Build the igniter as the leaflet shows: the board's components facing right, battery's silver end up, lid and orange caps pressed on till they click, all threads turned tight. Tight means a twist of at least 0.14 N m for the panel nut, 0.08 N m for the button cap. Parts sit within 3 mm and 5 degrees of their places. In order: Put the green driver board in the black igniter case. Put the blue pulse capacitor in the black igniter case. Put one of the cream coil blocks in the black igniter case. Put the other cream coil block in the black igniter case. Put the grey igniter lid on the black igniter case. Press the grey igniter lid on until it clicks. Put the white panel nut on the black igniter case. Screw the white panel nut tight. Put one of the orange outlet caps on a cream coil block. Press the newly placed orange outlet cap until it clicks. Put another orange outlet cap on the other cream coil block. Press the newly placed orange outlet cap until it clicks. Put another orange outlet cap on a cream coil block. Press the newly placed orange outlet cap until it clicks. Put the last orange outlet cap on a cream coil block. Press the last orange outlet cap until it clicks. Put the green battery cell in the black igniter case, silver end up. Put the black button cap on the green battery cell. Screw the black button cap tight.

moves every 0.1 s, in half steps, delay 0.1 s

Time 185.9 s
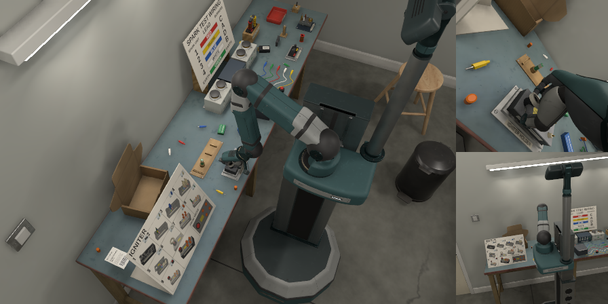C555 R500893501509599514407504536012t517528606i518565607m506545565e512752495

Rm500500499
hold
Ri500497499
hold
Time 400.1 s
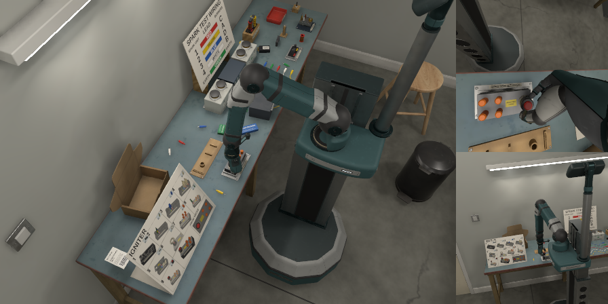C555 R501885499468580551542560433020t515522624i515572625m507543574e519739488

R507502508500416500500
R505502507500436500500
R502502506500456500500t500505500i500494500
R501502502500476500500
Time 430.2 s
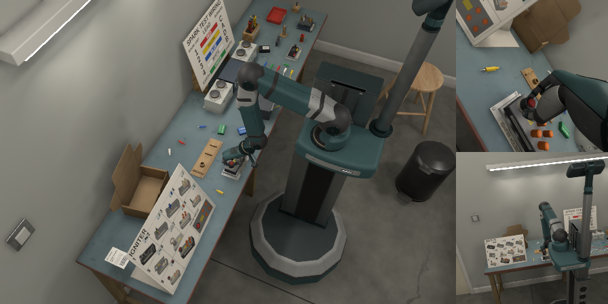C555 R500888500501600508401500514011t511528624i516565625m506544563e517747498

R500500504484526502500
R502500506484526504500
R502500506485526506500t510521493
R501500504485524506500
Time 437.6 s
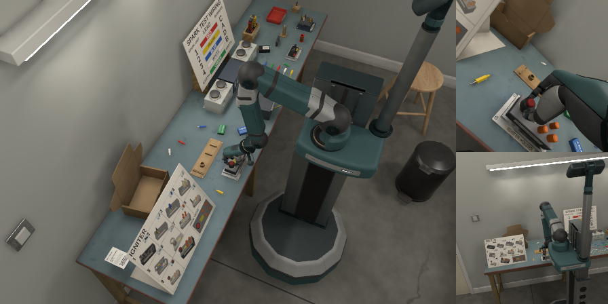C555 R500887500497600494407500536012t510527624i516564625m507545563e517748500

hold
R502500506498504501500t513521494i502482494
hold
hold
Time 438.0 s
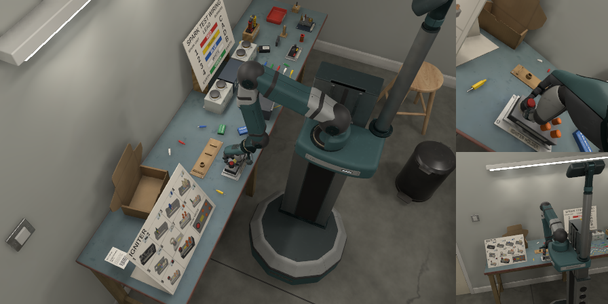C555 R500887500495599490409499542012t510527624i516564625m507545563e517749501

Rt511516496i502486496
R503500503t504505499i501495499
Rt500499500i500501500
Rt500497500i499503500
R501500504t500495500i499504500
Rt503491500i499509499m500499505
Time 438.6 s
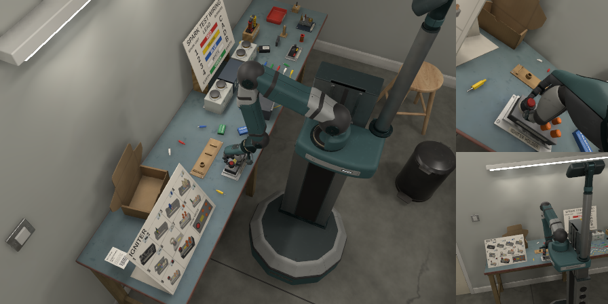C555 R500887500495599490409500542015t509525624i516567626m507545563e517749501

Rt504493501i500509500m500498507
Rt505496501i500506500m500498508
Ri500501500m500500506
Rm500501505
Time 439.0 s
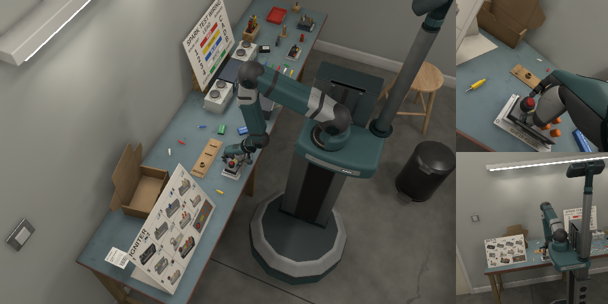C555 R500887500495599490409500542026t514518624i515576625m507542570e517749501

Rt501501500
hold
R500496500
R500476500
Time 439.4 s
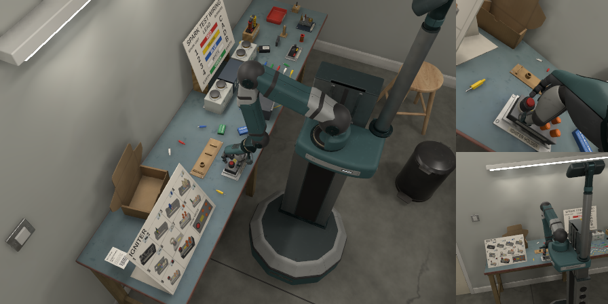C555 R500887500495599490409500542026t515519624i515575625m507544574e517748501

R499454503t500494500i500506500
R488444520500506500500t500485500i500515500
R477442539500510500500t500486500
R465444559499512498500
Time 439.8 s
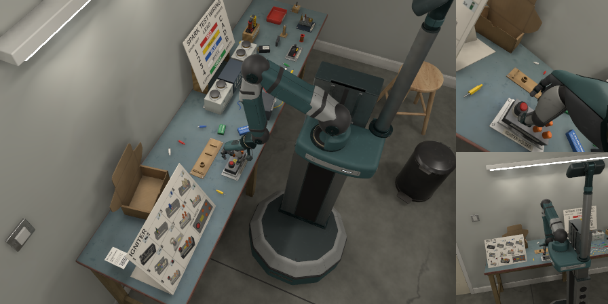C555 R498878503494599490411499545039t515510625i515584625m507544574e524737501

R459448570499514498500
R462458567500512500500
R471468552500510500500
R484482530
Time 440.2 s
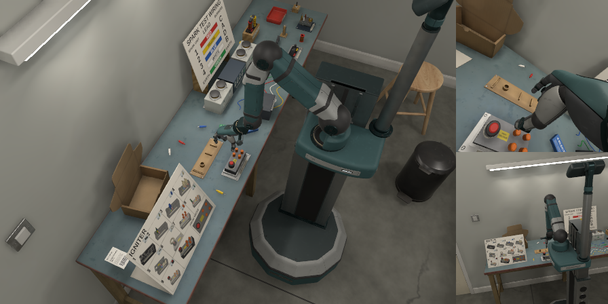C555 R490868516494599490415500553048t515504624i515590625m507544574e531728505

hold
hold
hold
hold
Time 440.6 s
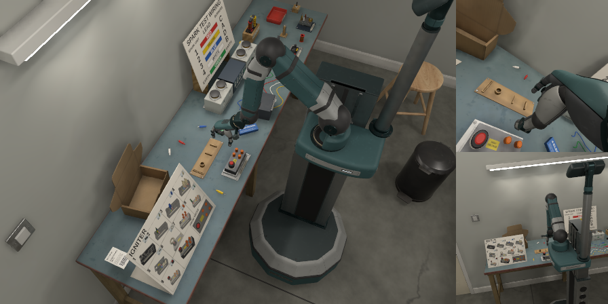C555 R489866519494599490416500554048t515504624i515590625m507544574e532728505

hold
hold
hold
hold
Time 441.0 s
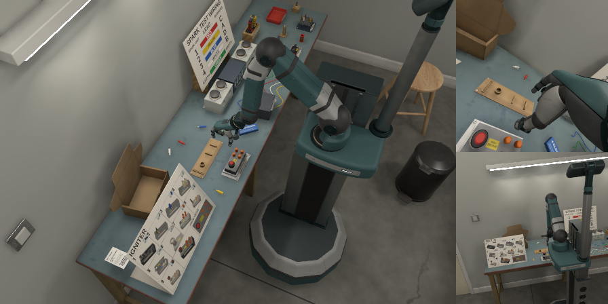C555 R489866519494599490416500554048t515504624i515590625m507544574e532728505

hold
hold
hold
hold
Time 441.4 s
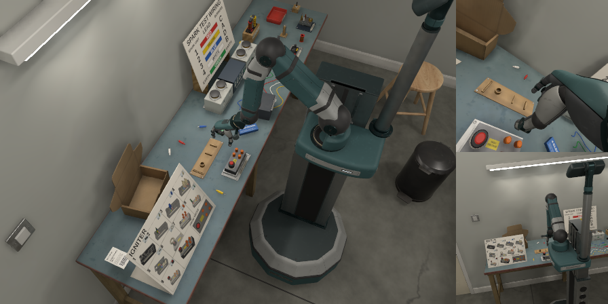C555 R489866519494599490416500554048t515504624i515590625m507544574e532728505

done
